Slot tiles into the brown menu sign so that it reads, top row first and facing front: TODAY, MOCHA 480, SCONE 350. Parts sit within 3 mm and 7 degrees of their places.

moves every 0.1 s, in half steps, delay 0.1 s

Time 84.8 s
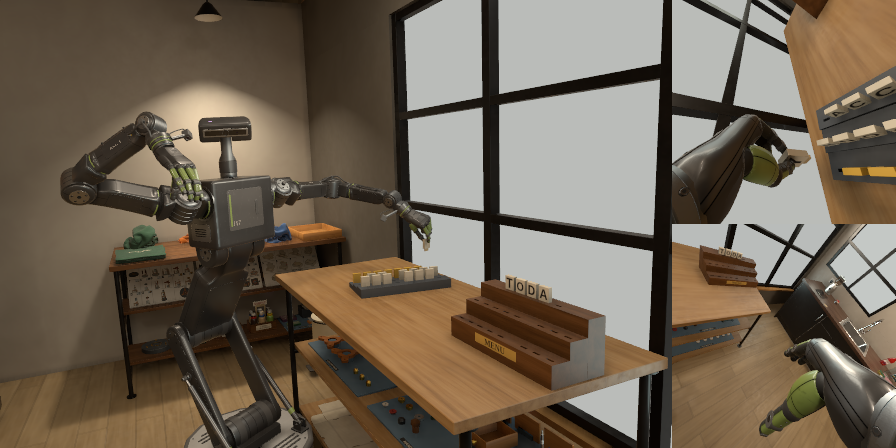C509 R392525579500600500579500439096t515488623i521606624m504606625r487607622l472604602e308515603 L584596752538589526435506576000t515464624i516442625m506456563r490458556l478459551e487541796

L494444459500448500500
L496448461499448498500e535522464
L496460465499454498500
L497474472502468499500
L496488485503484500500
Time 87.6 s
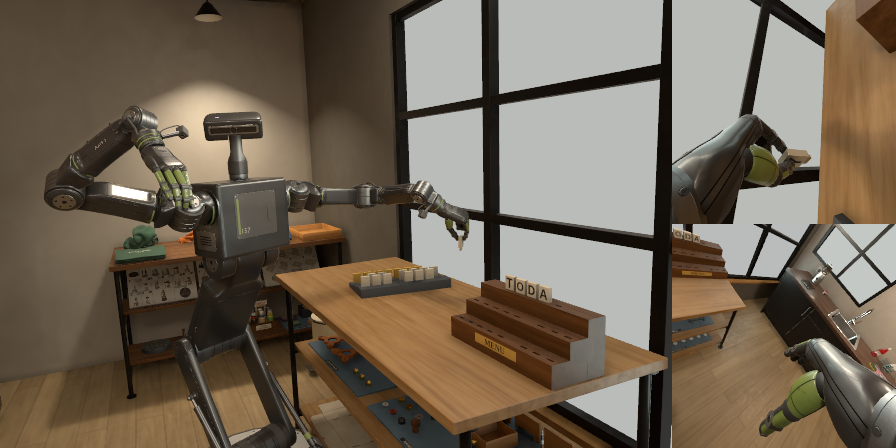C509 R400525533500600501573501432096t515488623i521606624m504606625r487607622l472604602e318515568 L605583678526589538411507545000t515464624i516442625m506456563r490458556l478459551e521547734

L497498502500500500500 B539480488
B530484491
B520489494
L497496510 B510495497
B506498498
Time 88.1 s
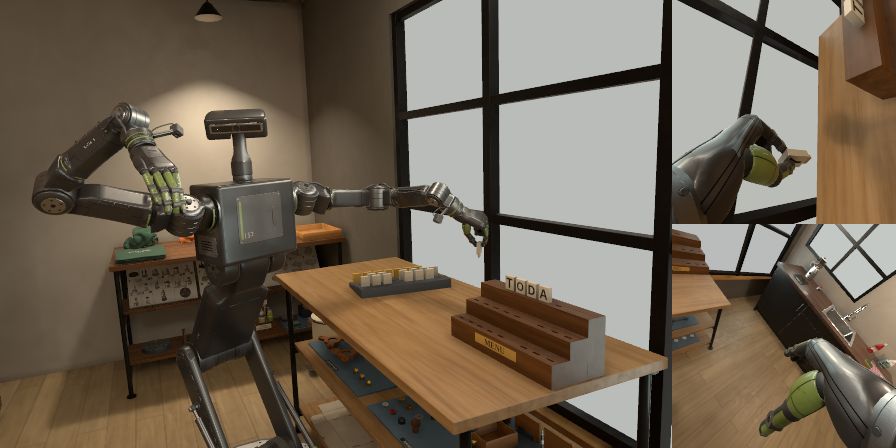C509 R401525514500600501571501429096t515488623i521606624m504606625r487607622l472604602e321515551 L611583651527589538413507548000t515464624i516442625m506456563r490458556l478459551e531547709

B510497497
B521493494
B532489491
B540486488
B547483486
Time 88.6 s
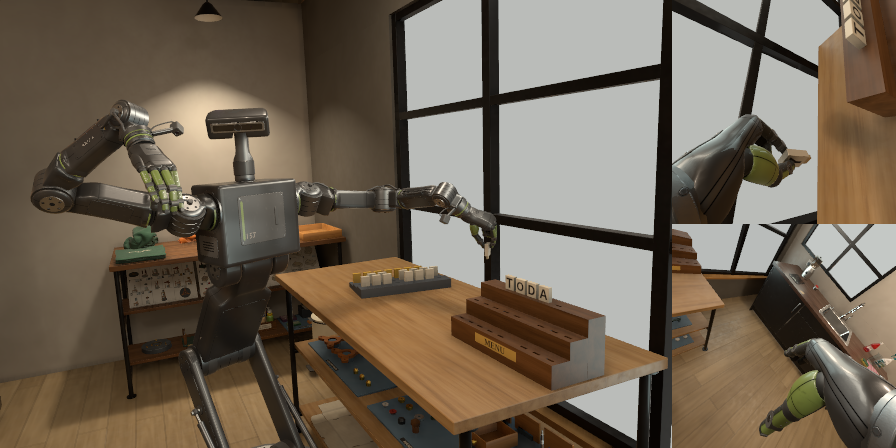C509 R403524507500600500569500428096t515488623i521606624m504606625r487607622l472604602e324515544 L616583639528589536414507550000t515464624i516442625m506456563r490458556l478459551e537547697

B552481485
B555480485
B555480484
B554481484
B552482485
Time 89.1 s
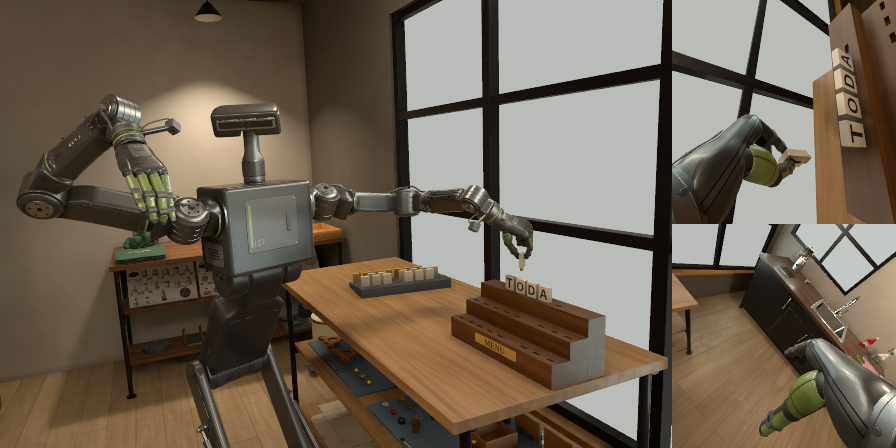C509 R408525478500600500564501424096t515488623i521606624m504606625r487607622l472604602e331515522 L629583597530589535417507555000t515464624i516442625m506456563r490458556l478459551e552547663

B548484486
B541486488
B532488491
B523491493
B513496496
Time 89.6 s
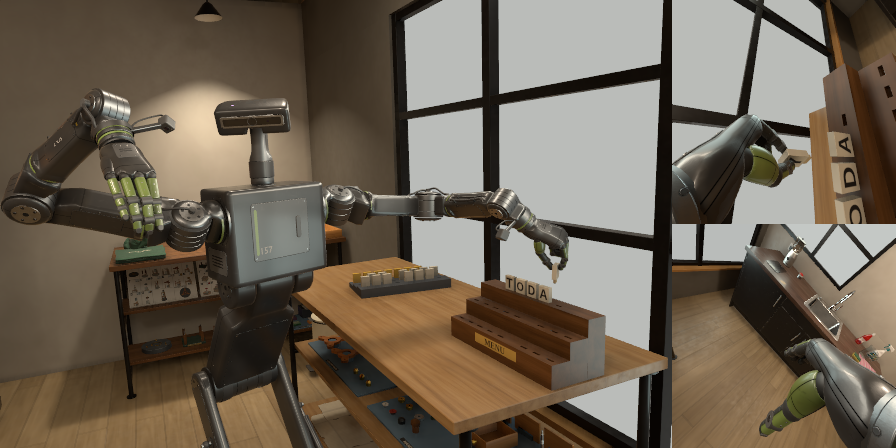C509 R412525456500600501561501421096t515488623i521606624m504606625r487607622l472604602e336515503 L637583565532589534419506559000t515464624i516442625m506456563r490458556l478459551e564547633

hold
hold
hold
hold
hold
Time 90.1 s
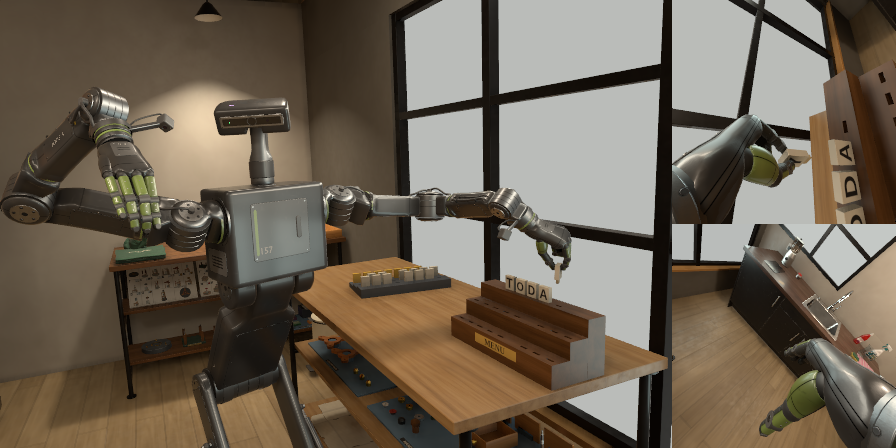C509 R411525456500600500561500420096t515488623i521606624m504606625r487607622l472604602e337515500 L638583564532589533420507559000t515464624i516442625m506456563r490458556l478459551e566547629

hold
hold
hold
hold
L496498491500476500500
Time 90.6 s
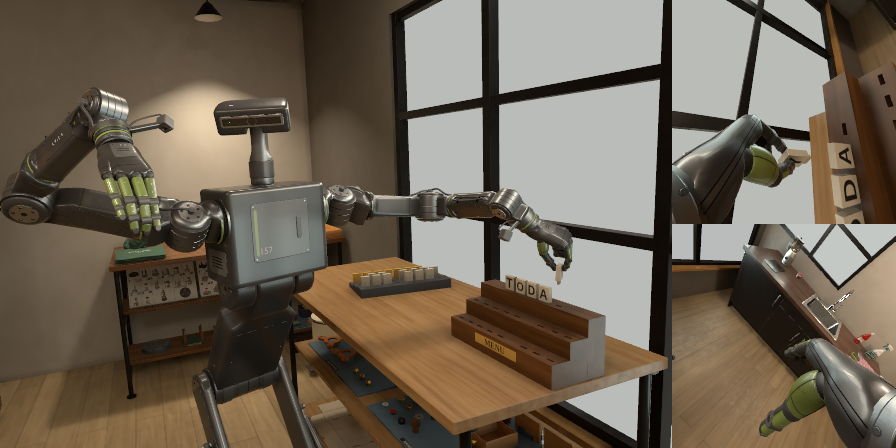C509 R411525455500600501561501420096t515488623i521606624m504606625r487607622l472604602e337515500 L638583563532589533420507559000t515464624i516442625m506456563r490458556l478459551e566547628

L492496476500450500500
L484484452500436500500
L476474438502430499500
L472482436502428499500
L475498446502428499500
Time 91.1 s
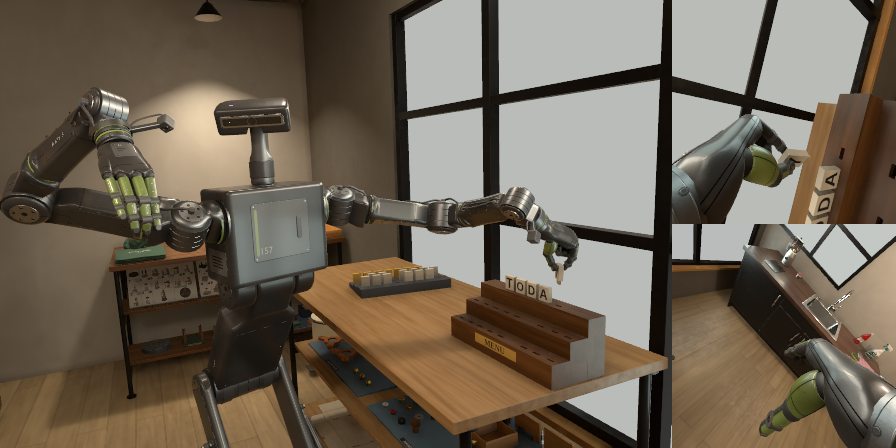C509 R412525455500600500561501420096t515488623i521606624m504606625r487607622l472604602e337515500 L633580553511589544401506512000t515464624i516442625m506456563r490458556l478459551e571553607

L486524468502436499500
L493544488500448500500
L497544500500466500500
L500530503502484499500
L500514503
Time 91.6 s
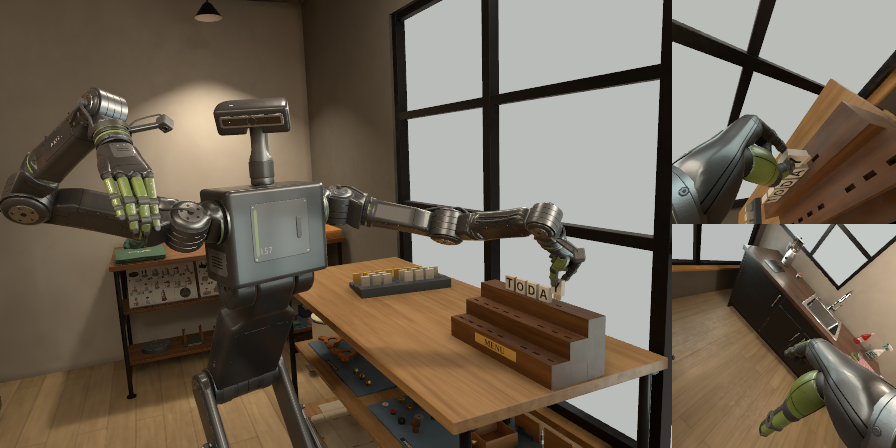C509 R411525455500600501561501420096t515488623i521606624m504606625r487607622l472604602e337515500 L630589547489589544406506466000t515464624i516442625m506456563r490458556l478459551e569555580

L498504501
hold
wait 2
L498502501499500498500
L498508501499500496500
L498510501499500496500
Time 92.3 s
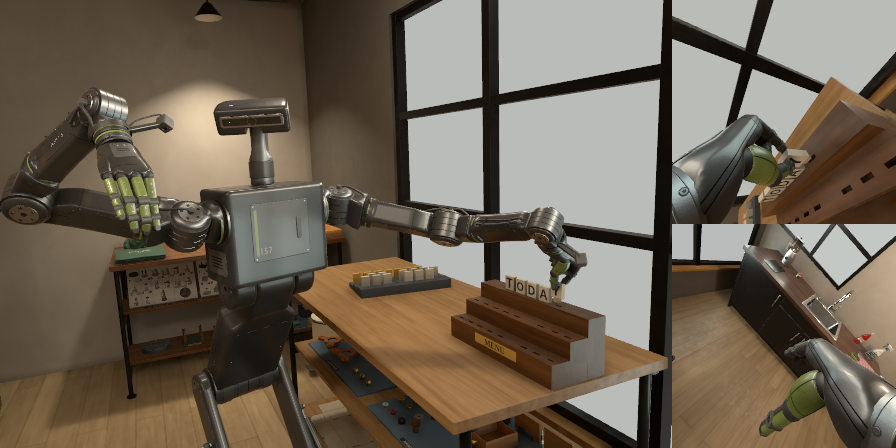C509 R411525455500600501561501420096t515488623i521606624m504606625r487607622l472604602e337515500 L630590546490589545407507465000t515464624i516442625m506456563r490458556l478459551e568556580

L498508501e501500504
L500508503
L500508503
L498510501
L500510500
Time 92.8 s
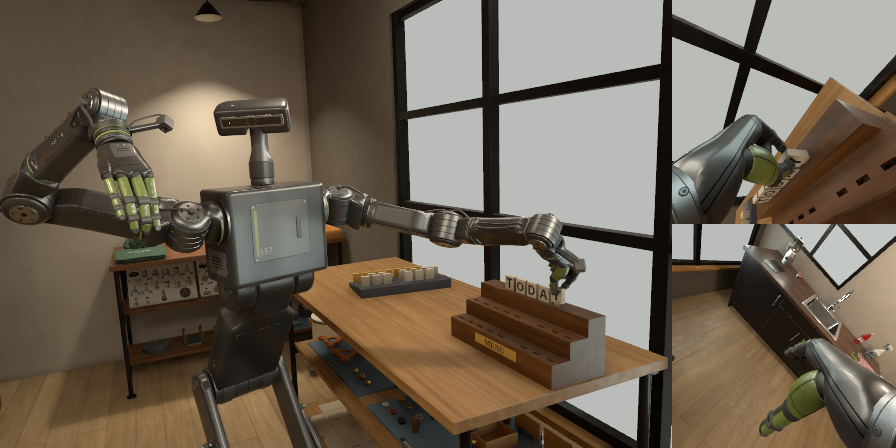C509 R411525455500600501561501420096t515488623i521606624m504606625r487607622l472604602e337515500 L630594547492589544407509465000t515464624i516442625m506456563r490458556l478459551e568557581

L498508501
hold
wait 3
Lt501491497i501508497l500499500
L500500503500502500500t500498499i500502499l500499500
Lt500502500i500499500l500501500
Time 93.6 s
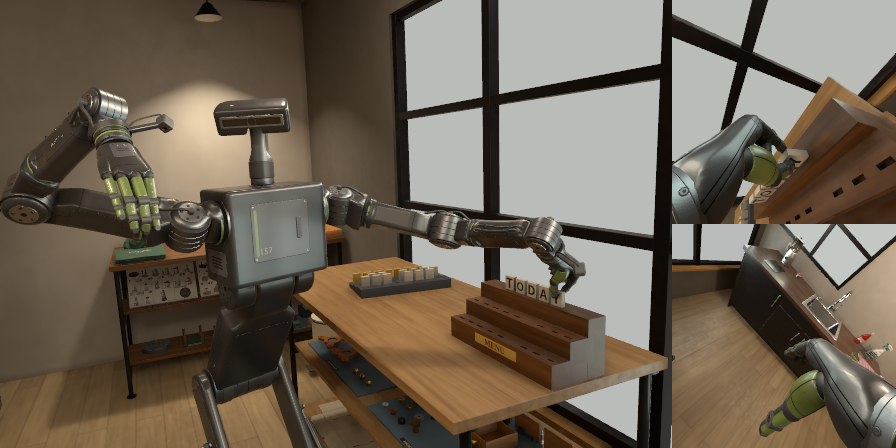C509 R411525455500600501561501420096t515488623i521606624m504606625r487607622l472604602e337515500 L630595546492589544407509465000t515464624i516442625m506456563r490458556l478459551e568558580

Lt500503500i500497500l500501500
hold
hold
Lt500502500m500500502r500501502l501500501
Lm500503504r500503503l501501503
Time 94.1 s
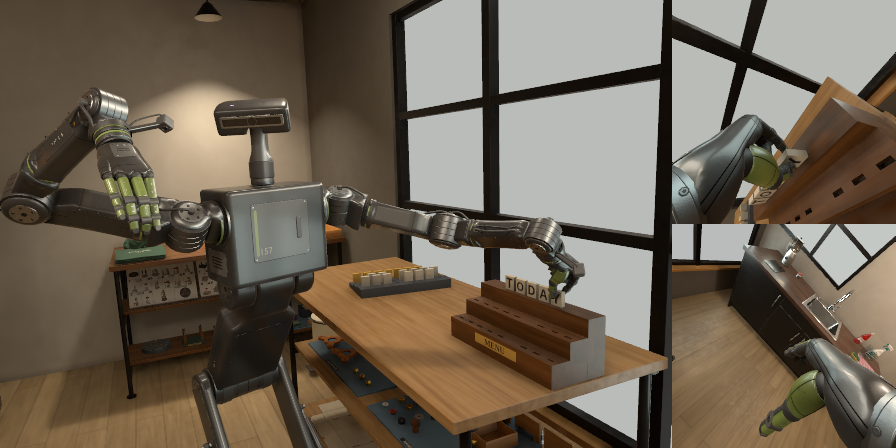C509 R411525455500600501561501420096t515488623i521606624m504606625r487607622l472604602e337515500 L630596546492589545406509466005t515467624i516438625m506456563r490458556l478459551e568558581

Li499499500m500501507r500501506l501501506
L500496503m500500505r500501504
Lm500500504r500501503
Lm500500502r500500502l500501502
Lm500500502r500500502l500500502
Lm500500502r500500502
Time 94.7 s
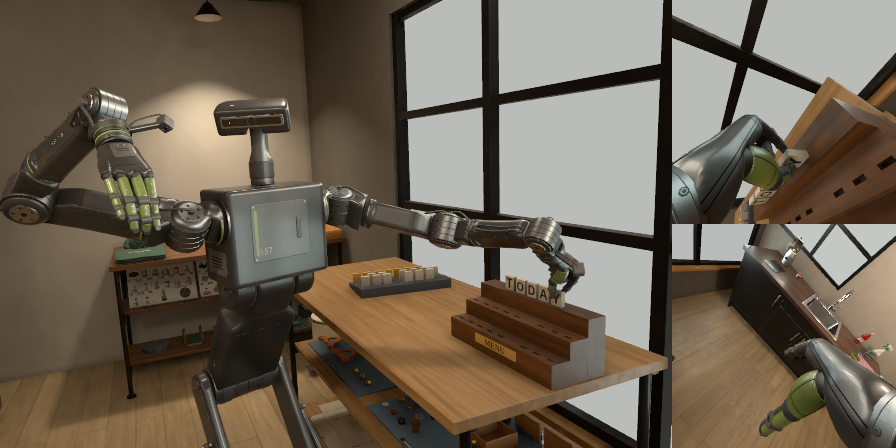C509 R411525455500600501561501420096t515488623i521606624m504606625r487607622l472604602e337515500 L630595547492589544406509466006t515468624i515437625m507458571r490460563l478461558e568558581

L498492501t500508500i500493500m500500502r500500502l501500501
L497482500500498500500m500499502
L497468500500506500500
L497456502500520500500
L500452507498538501500
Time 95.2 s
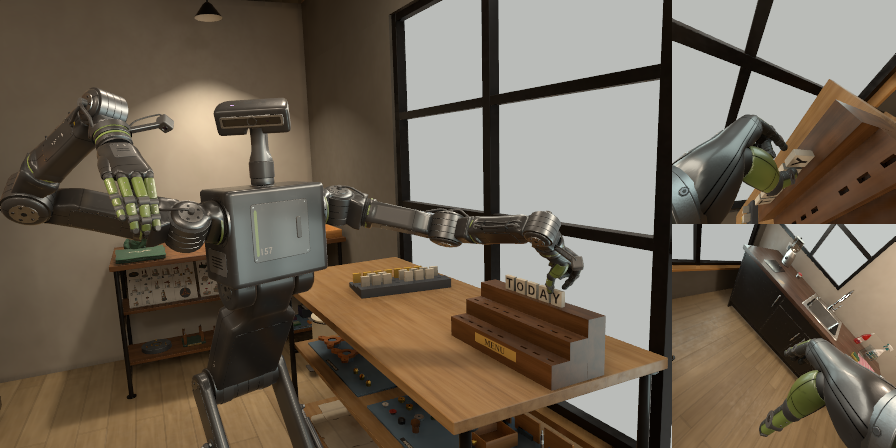C509 R411525454500600501561501420096t515488623i521606624m504606625r487607622l472604602e337515500 L630591546494589545405509469017t515476624i515430625m507457574r490460565l479461559e568557581

L504454512498556501500
L509462518500564500500
L511474522500562500500e504480589
L510486517500548503500e498484571
L507496512500526503500
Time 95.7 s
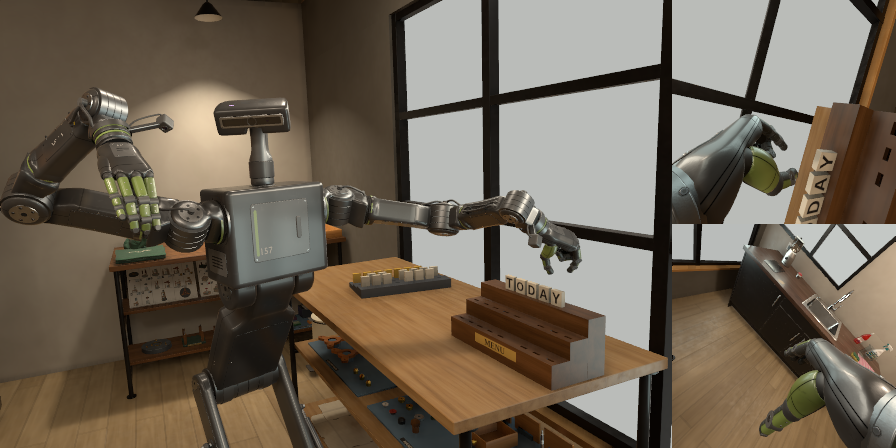C509 R411525455500600501561500420096t515488623i521606624m504606625r487607622l472604602e337515500 L633581550517589542403509521018t515476624i515430625m507457574r490460565l479461559e571554602

L504502505498510501500
hold
hold
hold
hold
B497501502
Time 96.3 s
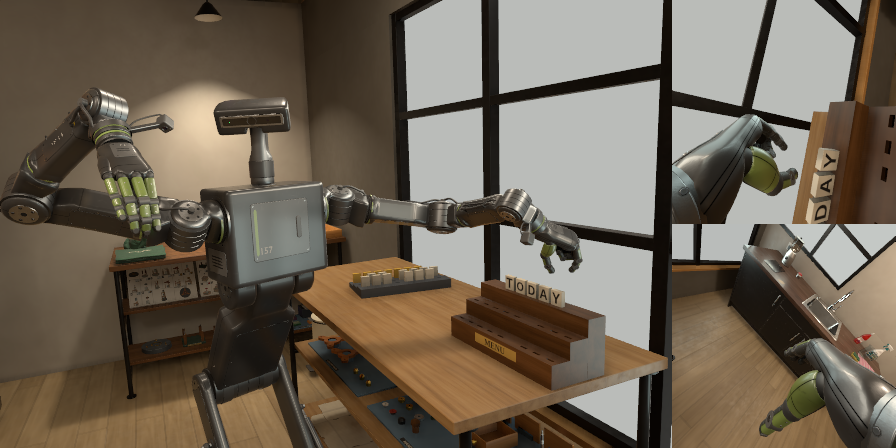C509 R411525455500600501561501420096t515488623i521606624m504606625r487607622l472604602e337515500 L634581550519589540404508529018t515476624i515430625m507457574r490460565l479461559e570553607

B488505508
B475510516
B462514523
B453517529
B447519533
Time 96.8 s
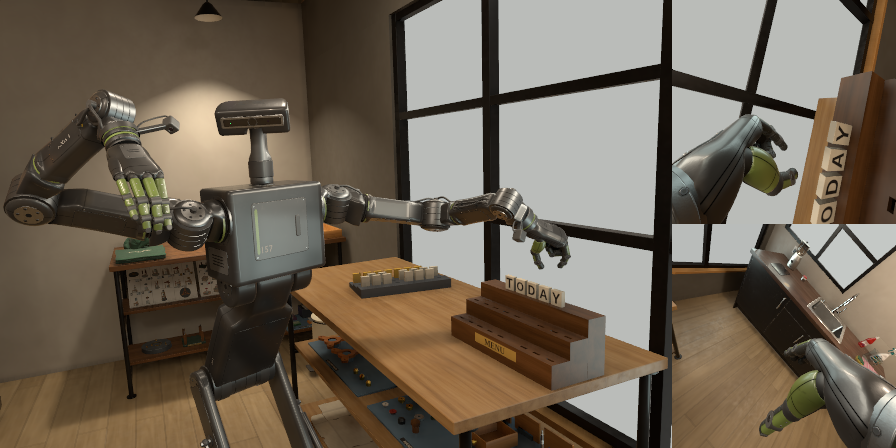C509 R414525462500600501564501423096t515488623i521606624m504606625r487607622l472604602e337515506 L632581568518589542403508524018t515476624i515430625m507457574r490460565l479461559e566553624

B444520535
B445520535
B450518532
B458515527
B468512521
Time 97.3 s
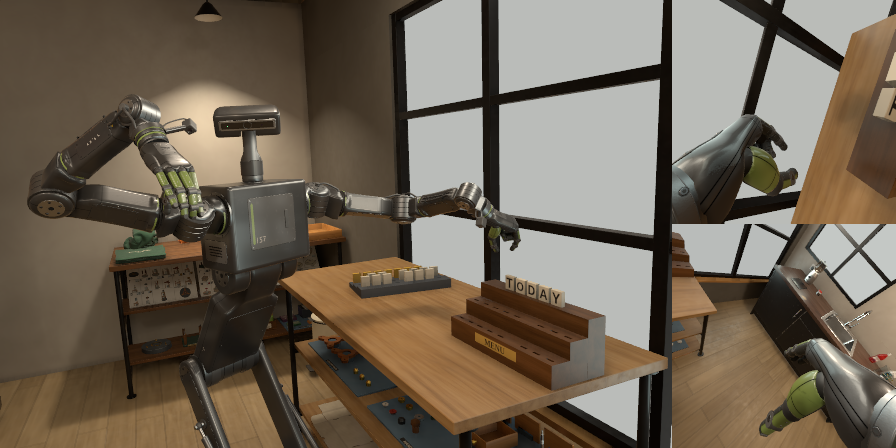C509 R418525491500600500573500432096t515488623i521606624m504606625r487607622l472604602e336515522 L620581624512590543401508511018t515476624i515430625m507457574r490460565l479461559e548553668

B480508513
B491504505
B492505505
B483511512
B471518521
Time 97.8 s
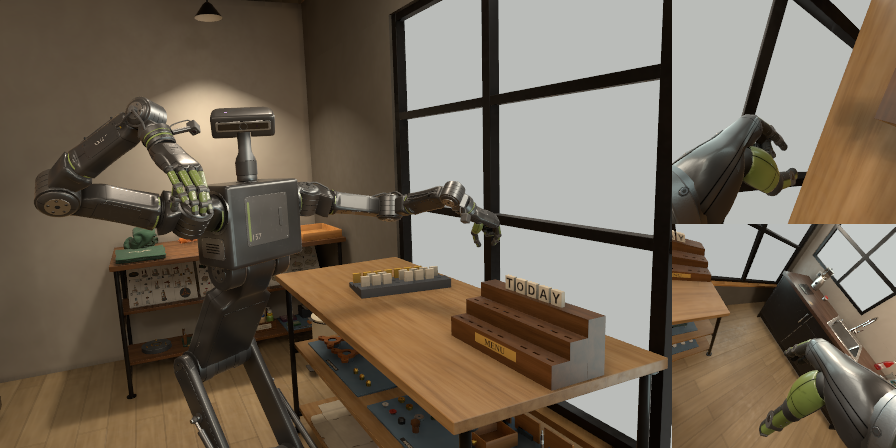C509 R419525500500600501577501436096t515488623i521606624m504606625r487607622l472604602e336515528 L614581642510589544401508507018t515476624i515430625m507457574r490460565l479461559e540553684

B461525527
B454529532
B450531535
L500500497 B450531535
B453530533
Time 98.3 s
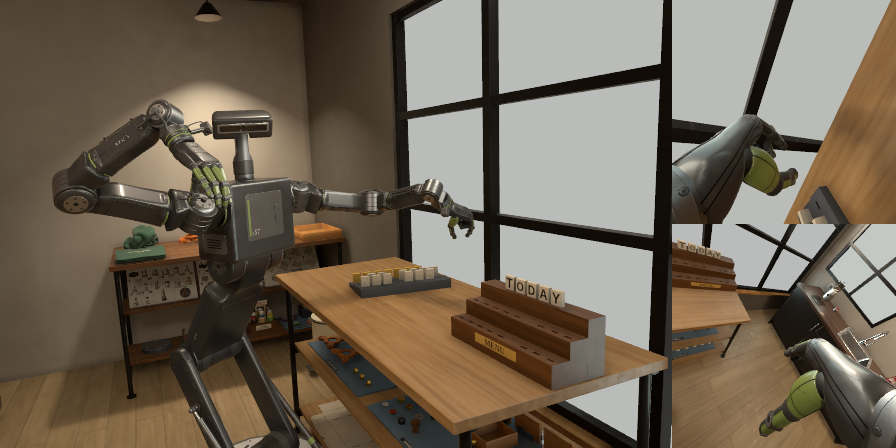C509 R423524527500600500583500444096t515488623i521606624m504606625r487607622l472604602e337515544 L602581689505590544400508496018t515476624i515430625m507457574r490460565l479461559e524553722

B459526529
B467521523
B477514516
B489507508
hold
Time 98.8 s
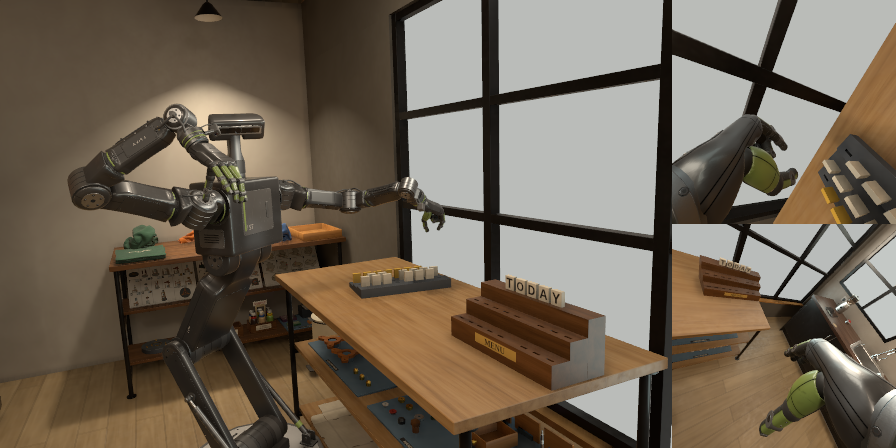C509 R424524550500600500588500453096t515488623i521606624m504606625r487607622l472604602e338515558 L586581730501590544401508486018t515476624i515430625m507457574r490460565l479461559e506553754

hold
hold
hold
hold
hold
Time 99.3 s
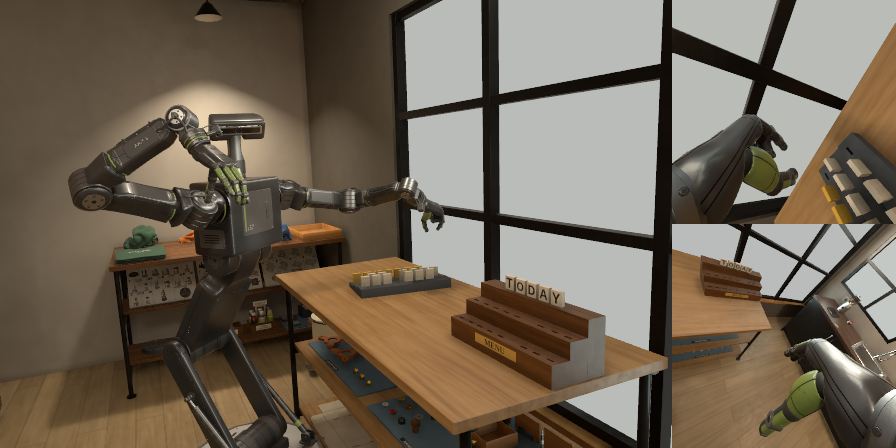C509 R426525548499600501588501453096t515488623i521606624m504606625r487607622l472604602e338515559 L587581729501589545401508486018t515476624i515430625m507457574r490460565l479461559e506553755

hold
hold
hold
L498498504500538500500
L495500514501576502500
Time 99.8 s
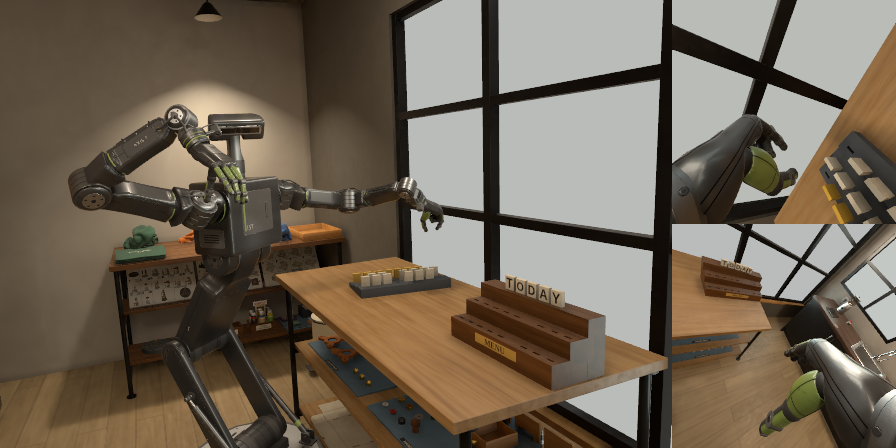C509 R425525549500600500588501453096t515488623i521606624m504606625r487607622l472604602e338515559 L587581730501589545401508486018t515476624i515430625m507457574r490460565l479461559e505553755

L493506528500588503500
L495514534498590501500
L500522533497582500500
L503532528497564500500
L504540525499554498500
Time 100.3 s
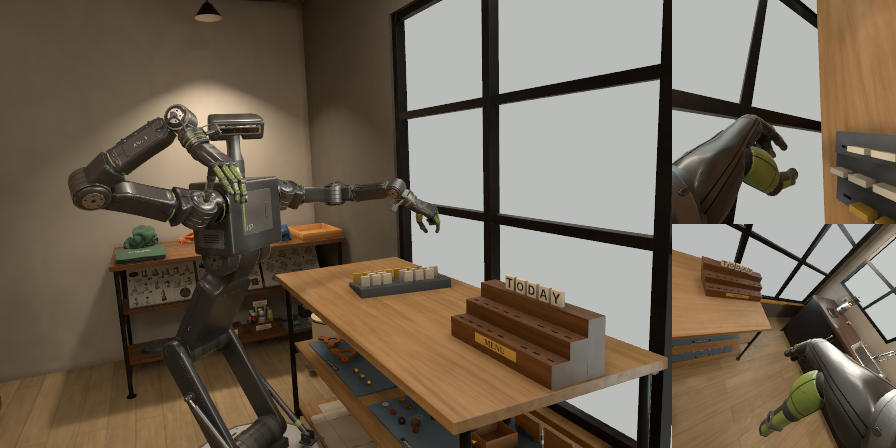C509 R425525550500600500588500453096t515488623i521606624m504606625r487607622l472604602e338515559 L587585735530589533419506558018t515476624i515430625m507457574r490460565l479461559e490546774

L504542525500550500500
L503548528499548498500
L502572523499548498500
L503592520500548497500
L505598516502546499500e527572460
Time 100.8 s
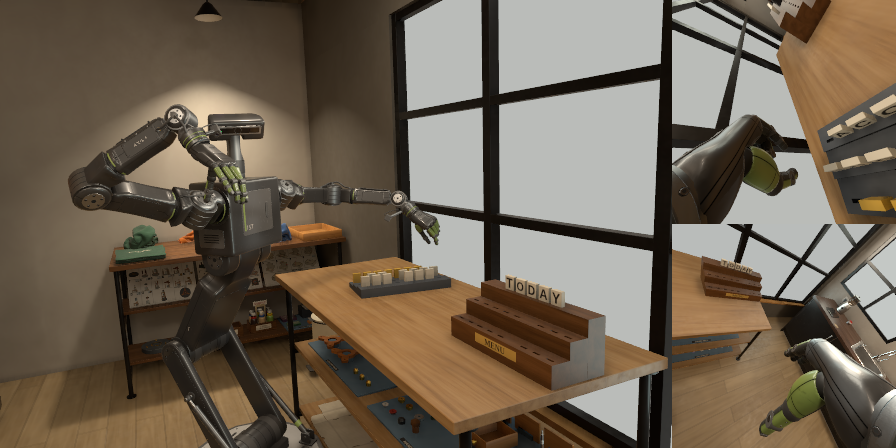C509 R425525549500600500588500453096t515488623i521606624m504606625r487607622l472604602e338515559 L589600741543589515455506589018t515476624i515430625m507457574r490460565l479461559e488548775

L502578513500534500500e524568459
L498550507500520500500
L498518504
L498502501
hold
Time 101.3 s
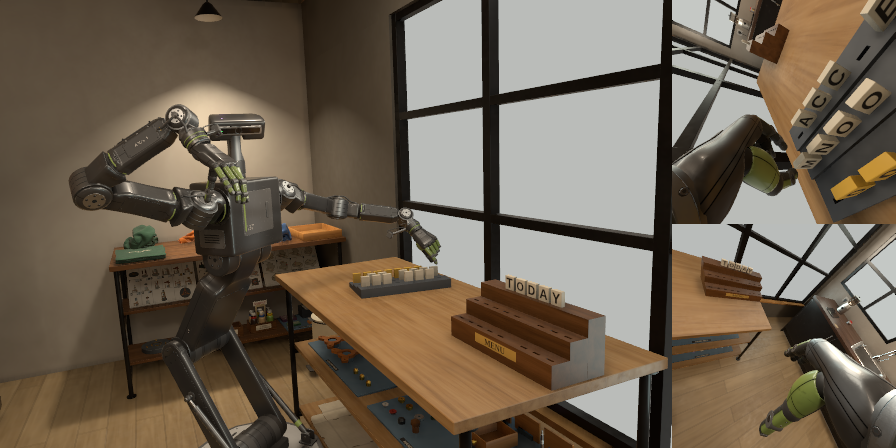C509 R425525549500600500588501453096t515488623i521606624m504606625r487607622l472604602e338515559 L590618744546589504480506598018t515476624i515430625m507457574r490460565l479461559e493561768

hold
hold
hold
L498510501t500496500i500504500
L500524503
L498530501i500504500
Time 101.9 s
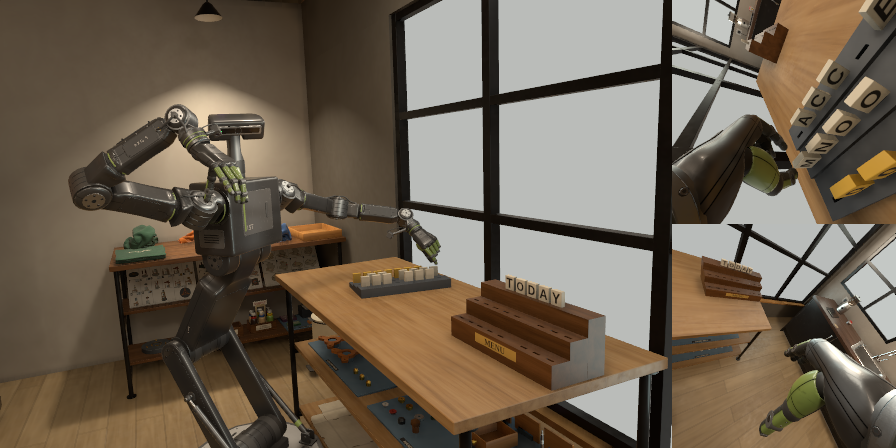C509 R425525549500600500588500453096t515488623i521606624m504606625r487607622l472604602e338515559 L590619745546589504480506598017t515476624i515431625m507457574r490460565l479461559e493561767

L499526498t500497500i500504500
L500516500t500497500i500504500
L498506501i500504500
Lt500497500i500504500
L497498500t500497500i500504500
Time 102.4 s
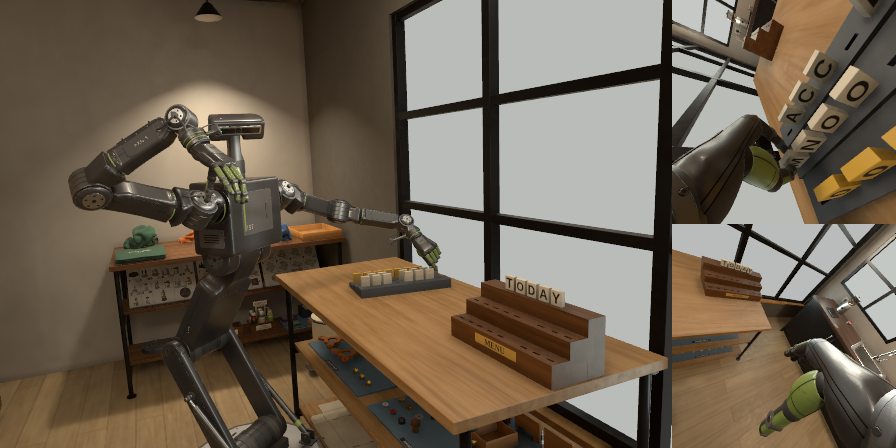C509 R425525549500600500588500453096t515488623i521606624m504606625r487607622l472604602e338515559 L590625745546589504480506598008t515470624i516437625m507457574r490460565l479461559e494564765

Lt500497500i500504500
Lt500497500i501505500
Lt500497500i501505500
Lt500501500i500501500
L499496498t500496499i500505498
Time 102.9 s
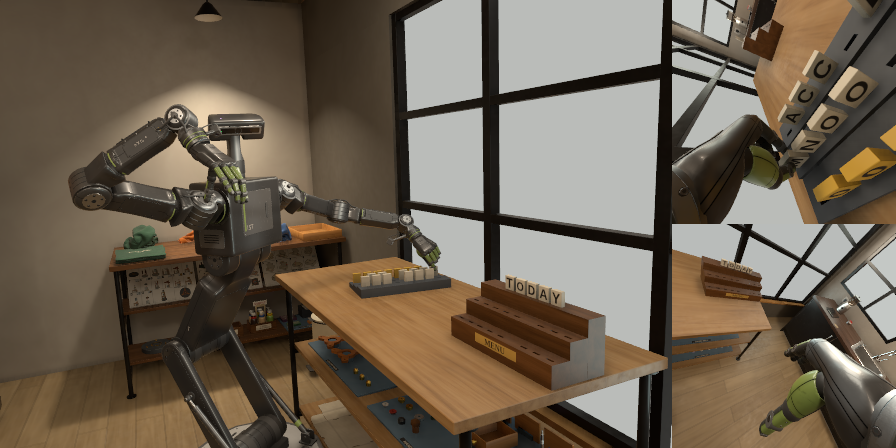C509 R425525549500600500588500453096t515488623i521606624m504606625r487607622l472604602e338515559 L590625745546589504480506598003t515467624i516442626m507457574r490460565l479461559e494564765

L499482498t501490497i502510496m500500497r500499498l500500498
L499464498t501485496i502513495r500500497
L498442497502486499500m500500497l501500497
L496428488500472500500m500500497r500500497
L492432473500464500500t502486495i502513495m500500497r500500497l501499497
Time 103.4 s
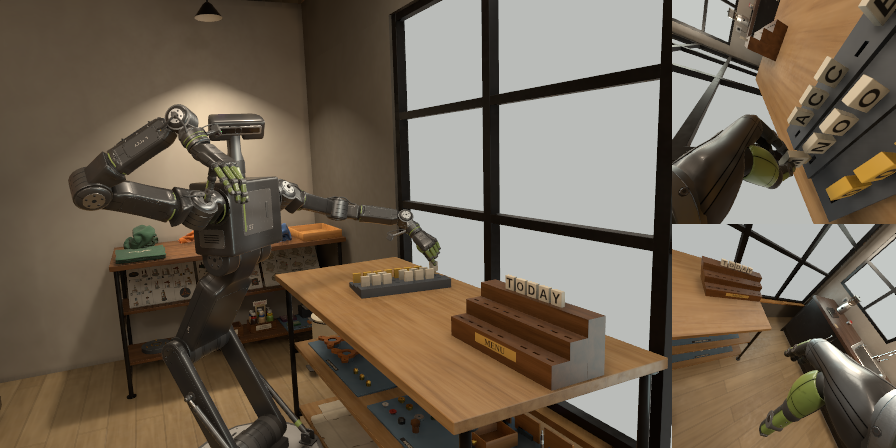C509 R425525549500600500588501453096t515488623i521606624m504606625r487607622l472604602e338515559 L590618744546589507475505597001t515466624i516444625m507457571r490460563l479461557e492560769

L493440460500462500500m500500497r500500497
L492448453497462500500m500500497r500500497l500500498
L492458449497462500500m500500497r500499497l500500498
L491466444500462500500
L492468439500460500500m500500497l500499498
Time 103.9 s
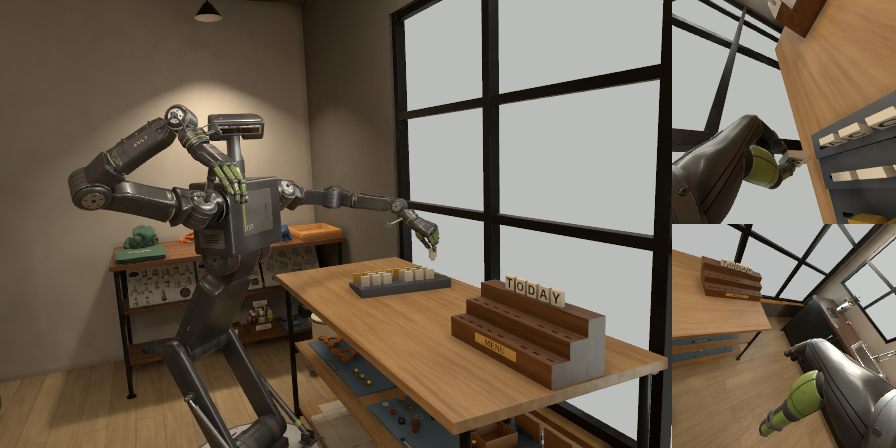C509 R425525549500600500588500453096t515488623i521606624m504606625r487607622l472604602e338515559 L588603734541589521444506583001t515466624i516444625m507456566r491460559l479460553e488550775

L490466427500452500500r499499499
L490464420500448500500
L491470424499450498500m500499499r499499499l500499499
L493480438500460497500
L494490459502476499500
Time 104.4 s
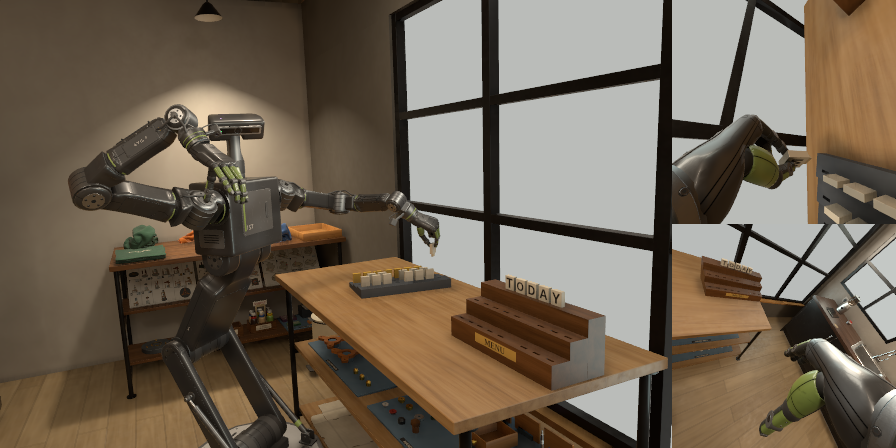C509 R425525549500600500588500453096t515488623i521606624m504606625r487607622l472604602e338515559 L585594715528589536414506551001t515466624i516444625m507456564r490459557l479459551e497557765

L494496479500490500500r500498499
L495498494500496500500
hold
hold
hold
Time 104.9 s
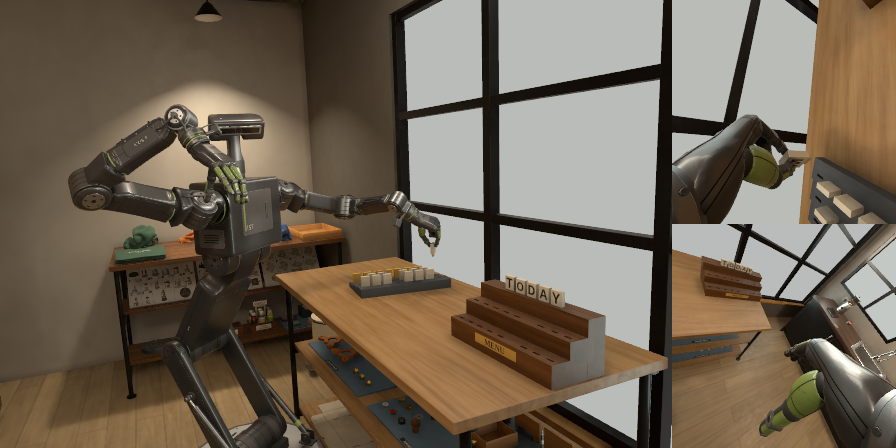C509 R425525549500600500588500453096t515488623i521606624m504606625r487607622l472604602e338515559 L584593709524589539409507541001t515466624i516444625m507455563r490457556l478459551e501560759

hold
hold
B503498498
B512491493
B524483486
B534475479
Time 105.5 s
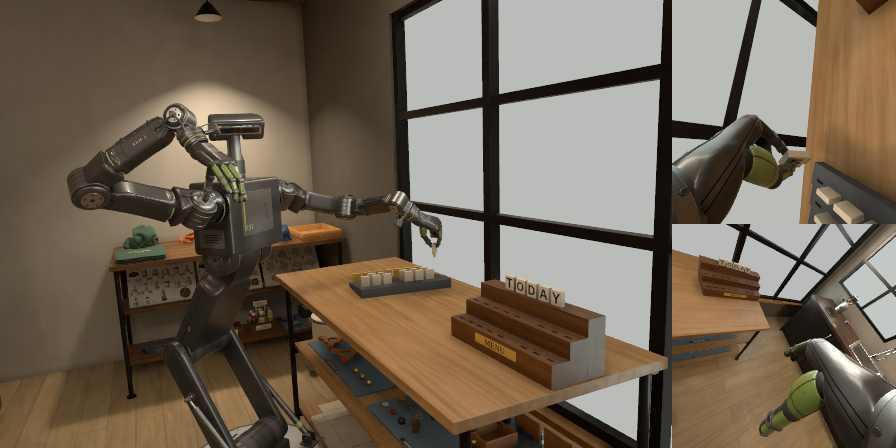C509 R424524547500600500588500452096t515488623i521606624m504606625r487607622l472604602e339515557 L585593705525589538410507542001t515466624i516444625m507455563r490457556l478459551e503560755

B541469474
B546465472
L499498498 B547465472
B544467473
B538471476
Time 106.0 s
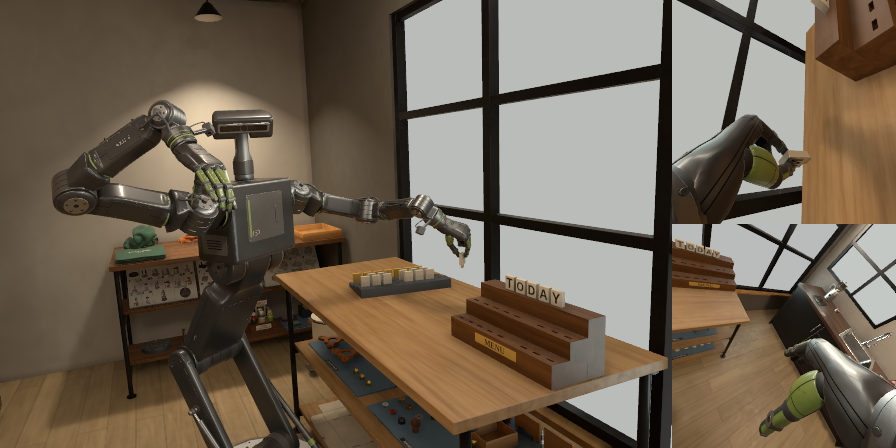C509 R425525515500600501582501443096t515488623i521606624m504606625r487607622l472604602e339515538 L601593656528589536414506551001t515466624i516444625m507455563r490457556l478459551e522560720

B530477481
B520485487
B509494494
hold
hold
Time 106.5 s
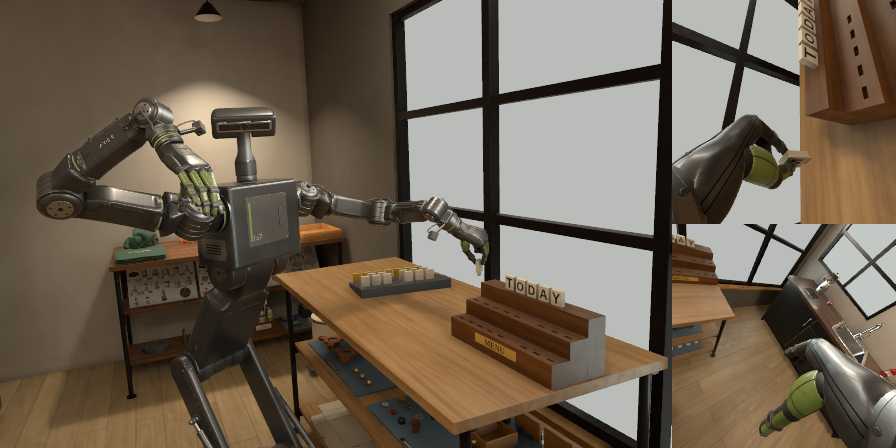C509 R422525501500600501579501439096t515488623i521606624m504606625r487607622l472604602e338515527 L605593633530589535417506556001t515466624i516444625m507455563r490457556l478459551e532559697

hold
hold
hold
hold
hold
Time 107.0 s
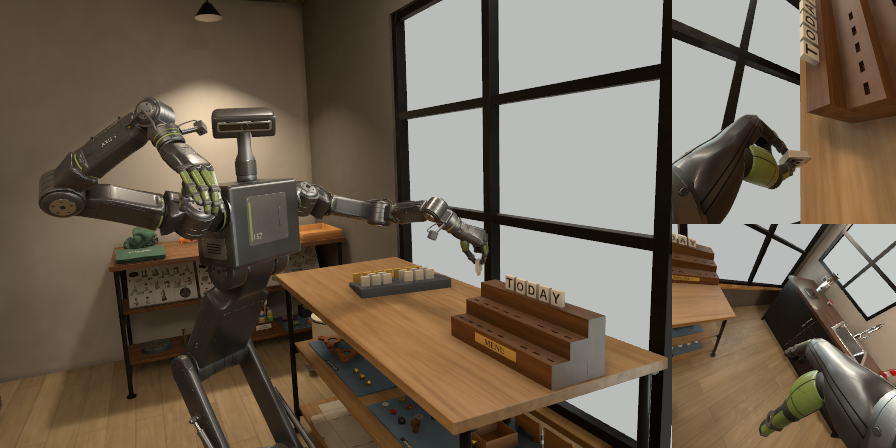C509 R423525502500600501579501439096t515488623i521606624m504606625r487607622l472604602e339515527 L606593634530589535417507556001t515466624i516444625m507455563r490457556l478459551e532560696

hold
L496498491500482500500
L492496473500464500500
L483488440500454500500
L474478415500448500500
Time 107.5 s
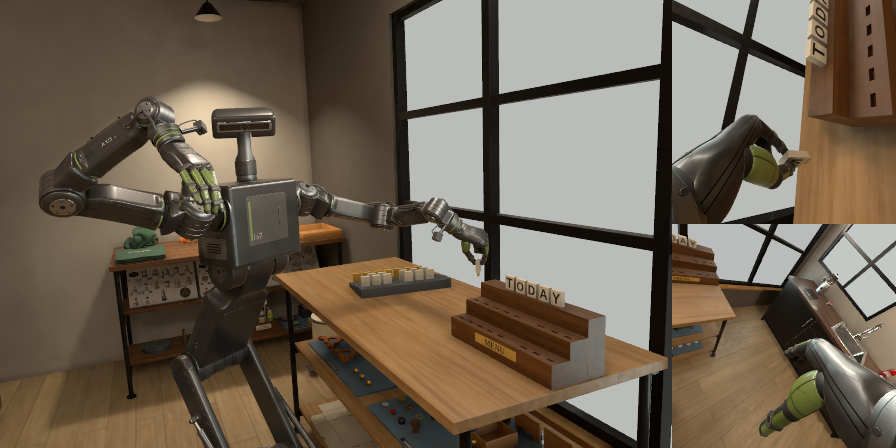C509 R423525503500600500579500439096t515488623i521606624m504606625r487607622l472604602e339515526 L604593630523589539408507540001t515466624i516444625m507455563r490457556l478459551e534562690

L466480395502444499500
L464486389502444499500
L469494406502444499500
L477504432502446499500
L487526462499454498500
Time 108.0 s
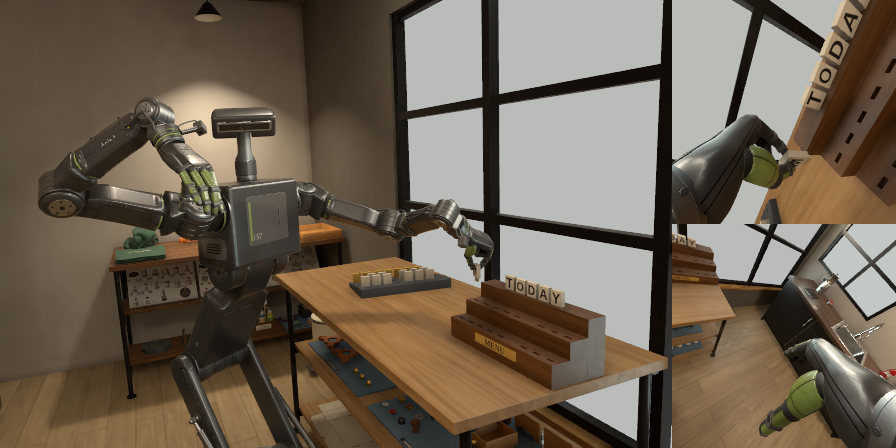C509 R423525502500600501579501439096t515488623i521606624m504606625r487607622l472604602e339515527 L595590603500589546401506488001t515466624i516444625m507455563r490457556l478459551e538564650

L495546486499464498500
L500546500500478500500
L500532503500490500500
R500498503 L500514503t503486496i502512496
hold
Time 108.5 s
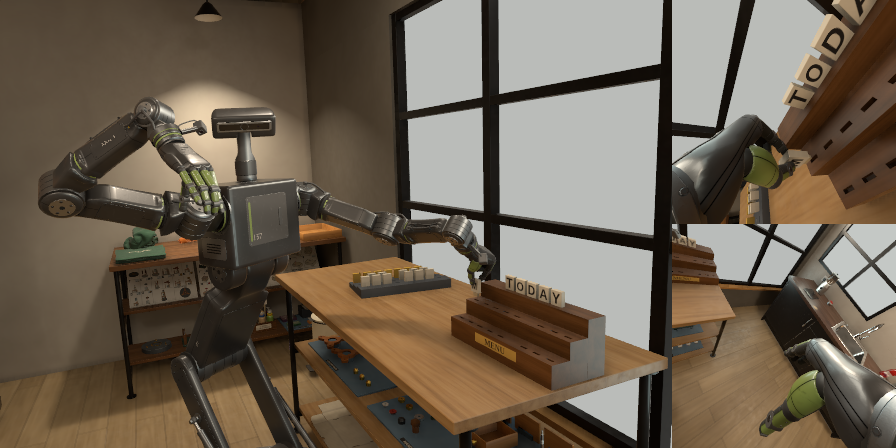C509 R423525502500600500579501439096t515488623i521606624m504606625r487607622l472604602e339515527 L594600600489589544407506465001t515466624i516444625m507455563r490457556l478459551e534564634

L500498503
hold
hold
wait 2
L501498504
hold
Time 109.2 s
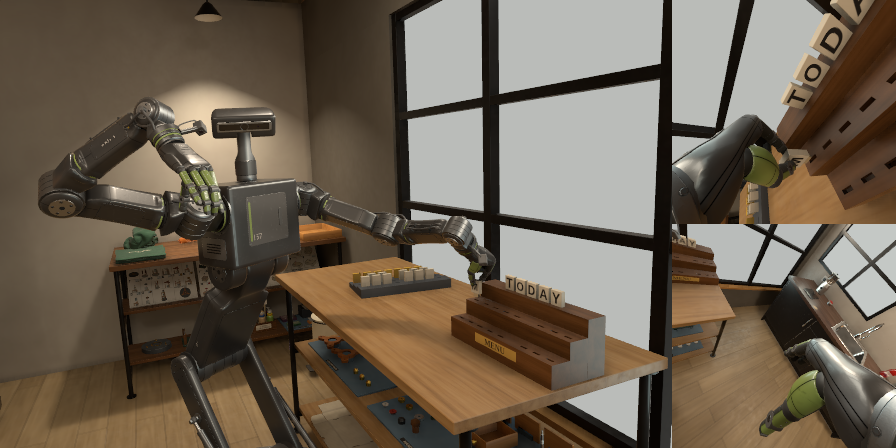C509 R423525502500600501579501439096t515488623i521606624m504606625r487607622l472604602e339515527 L594601600489589544407506465001t516465624i516443626m507455563r490457556l478459551e534564634

hold
hold
L500502503
L501506504497504500500
L499508506496506501500t501488496i503514495
L499508506498506501500e504502515
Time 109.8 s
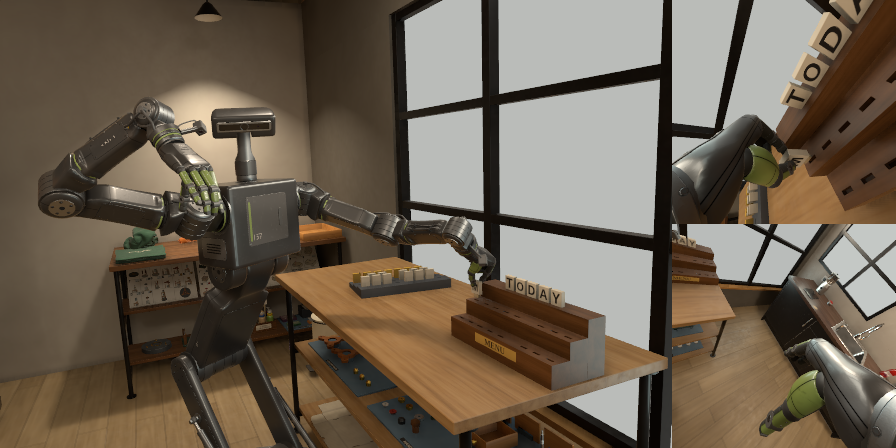C509 R422525502500600501579501439096t515488623i521606624m504606625r487607622l472604602e339515527 L594601600490589544406506466001t516465624i516443626m507455563r490457556l478459551e534565635

L499510506498504501500
L500510503
L498510501
L498510501
L500510503
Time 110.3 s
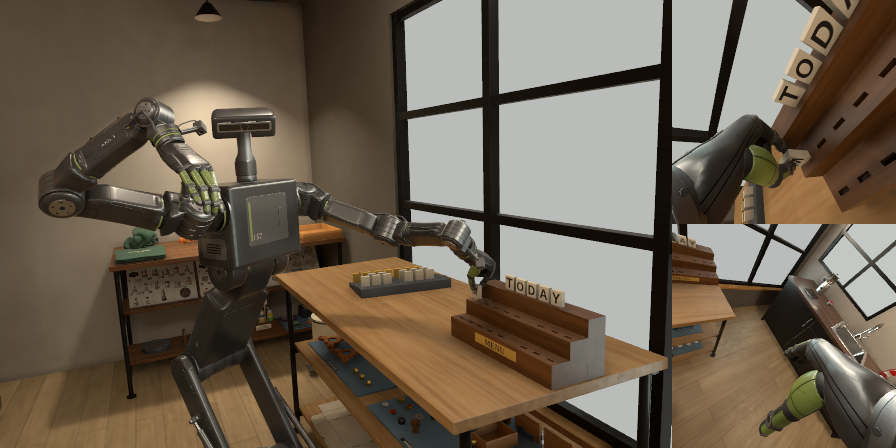C509 R423525502500600501579501439096t515488623i521606624m504606625r487607622l472604602e339515527 L594604600491590543405505469001t516465624i518443626m507455563r490457556l478459551e534566637

L500508503
L500504503
hold
L500498503
hold
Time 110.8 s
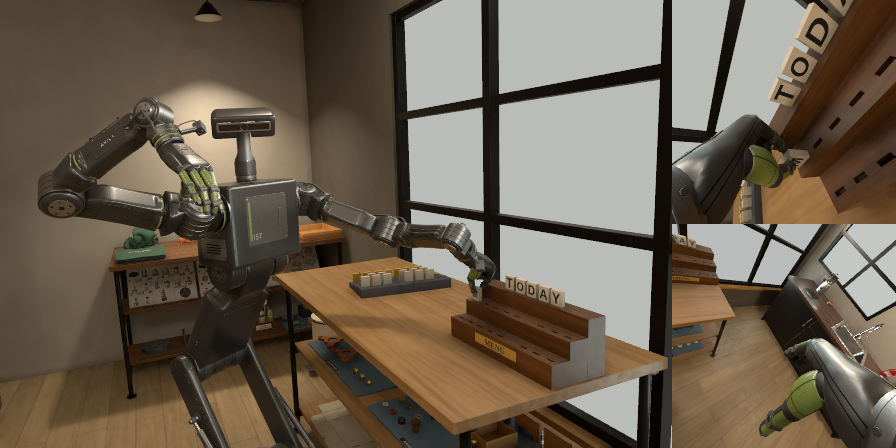C509 R422525502500600501579500439096t515488623i521606624m504606625r487607622l472604602e339515527 L594606600491590543405505469001t516465624i518443626m507455563r490457556l478459551e534567637

hold
hold
hold
hold
L499500506500502500500t501489496i500512495
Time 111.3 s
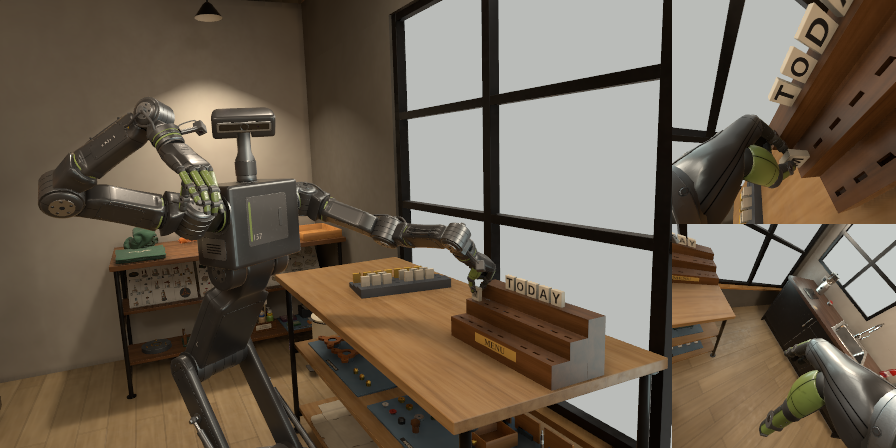C509 R422525502500600501579501439096t515488623i521606624m504606625r487607622l472604602e339515527 L594606600491590543405505469001t516465624i518443626m507455563r490457556l478459551e534567637

Lt501496499i500505499
Lt500501500i501499500
Lt500502500i501497500
Lt500504500i500496500
Li500497500
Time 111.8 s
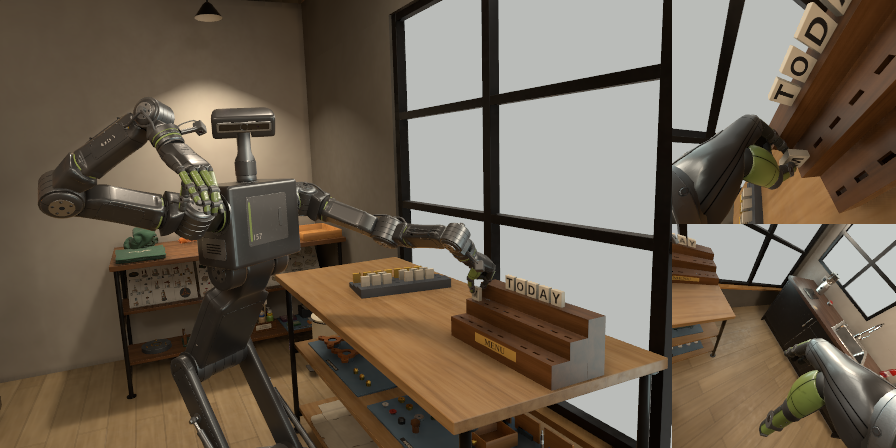C509 R422525502500600501579501439096t515488623i521606624m504606625r487607622l472604602e339515527 L594606600491590543405505469004t516467624i517441626m507455563r490457556l478459551e534567638

Lt500501500i500496500m500500502r500501501l500501501
Li499498500m500501505r500501502l501503503
L498496501t499504500i498494500m500500506r500502506l500502505
L498486501t499507500i498492500m499500506r500501504
L498472501t499507500m499500502r500503504l500500502
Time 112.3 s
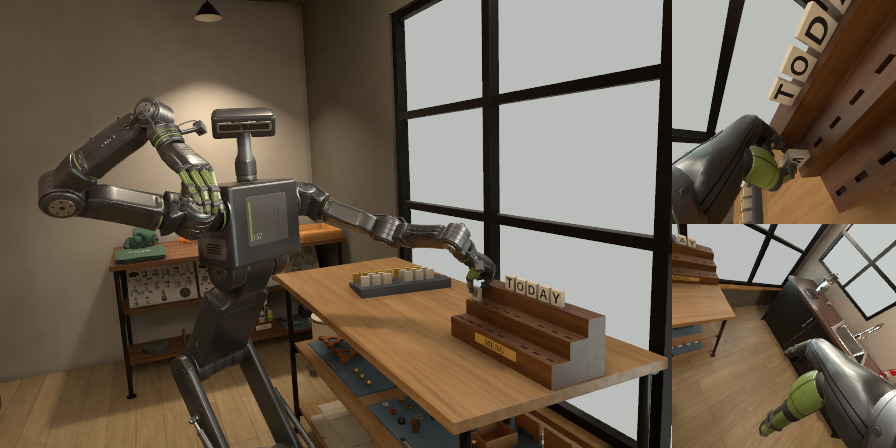C509 R422525502500600501579501439096t515488623i521606624m504606625r487607622l472604602e339515527 L594606600491590543405505469011t516471624i516435626m507456568r490459560l478461555e534567638

L498460504499504498500m500500502r500501505l500499503
L496456508497512500500m500500502
L496470521497520500500
L495488534497524500500m500500502l501500501
L491498552496528501500m500500502
